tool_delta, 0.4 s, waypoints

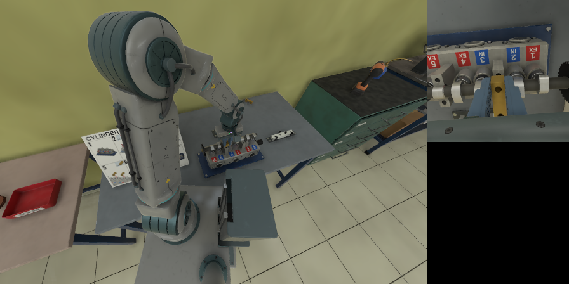R 66 565 400, 0 100 0, -94 0 -33, 17. Base. Head -89 54. Camera 766, 0 81 58, 100 0 0

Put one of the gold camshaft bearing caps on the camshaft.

R500500515499499500483 B500500500 E500500
